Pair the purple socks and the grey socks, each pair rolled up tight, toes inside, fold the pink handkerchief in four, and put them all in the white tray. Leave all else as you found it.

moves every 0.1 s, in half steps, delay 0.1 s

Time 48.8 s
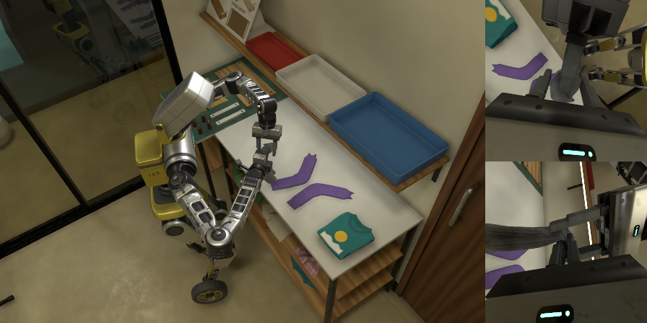C551 R493816522530517594525404510007e450795404 L491819517491596473405500531054e463785594

R500500500530516594500
R502500499530518594500
R500502500530518594500
R500500500530518594500
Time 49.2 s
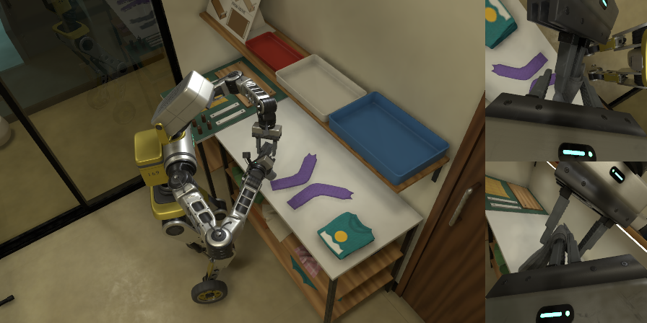C551 R493816522530517594582445484007e450794404 L491819517491596473405500531054e464785594

R500500500530516594500
R500500500530516594500
R500500500530518594500
R500498500530518594500
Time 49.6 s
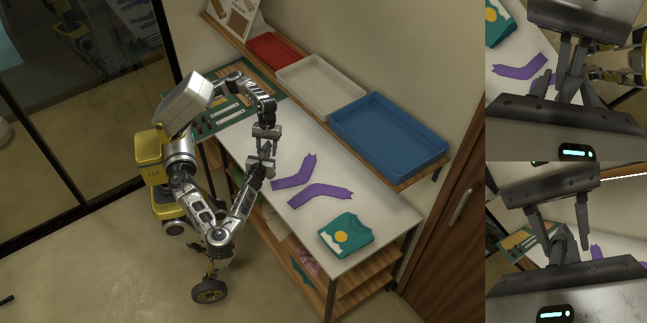C551 R493816522530517594593518467007e450794404 L491819517491596473405500531054e464785594

R500500500530516594500
R500500500531516595500
R500500500531518595500
R500500500528518594500
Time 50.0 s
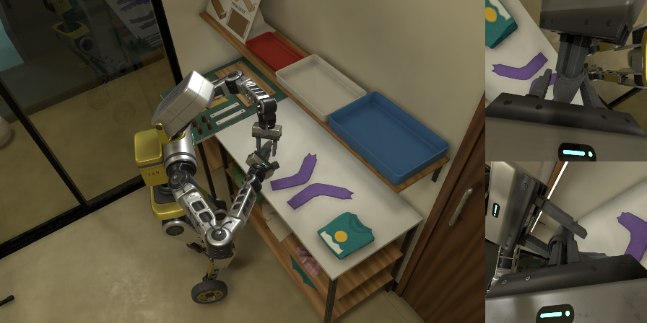C551 R493816522530516594550581470006e450795404 L491819517491596473405500531054e464785594

R500500500528516594500
R500500500530516594500
R500500500530516594500
R500500500530516594500
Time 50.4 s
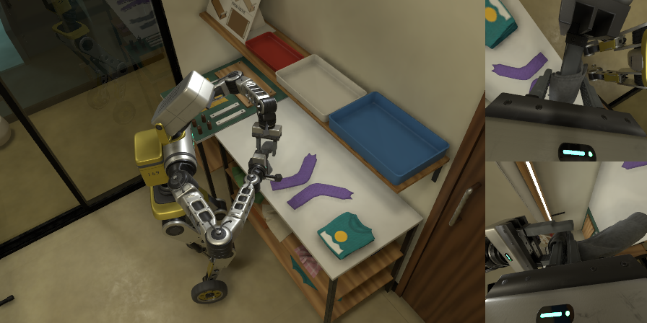C551 R493816522530517594479597489006e450794404 L491819517491596473405500531054e464785594

R500500500530518594500
R500500500530518594500
R500500500530516594500
R500500500530516594500
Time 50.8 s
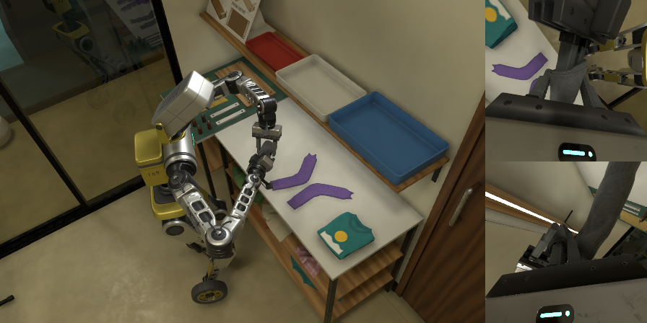C551 R493816522530517594420558516007e450794404 L491819517491596473405500531054e464785594

R500500500528516594500
R500500500528516594500
R502500499530518594500
R500502500531518595500
